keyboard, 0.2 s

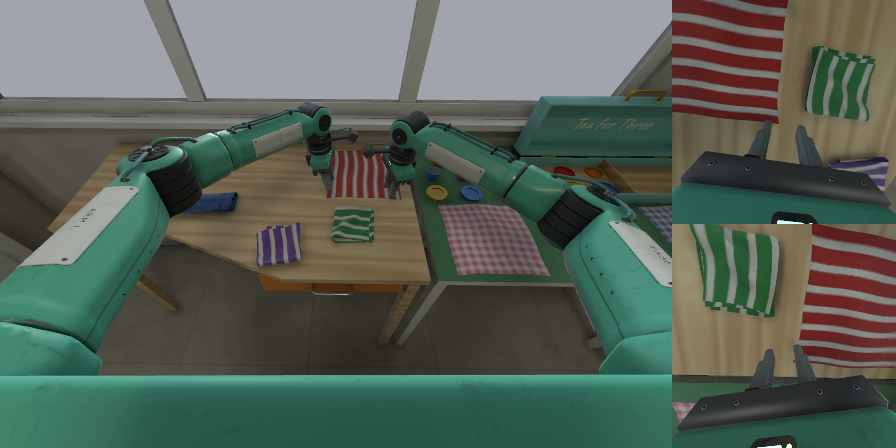R 161 572 576, -7 100 7, -24 -8 97, 28. L -20 573 608, 18 98 -3, -11 -1 -99, 35. Base. Head 0 52. Camera 1395, 0 79 61, 100 0 0

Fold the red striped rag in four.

R> d14 w13 k2 e5 j1 L> d2 w1 q2
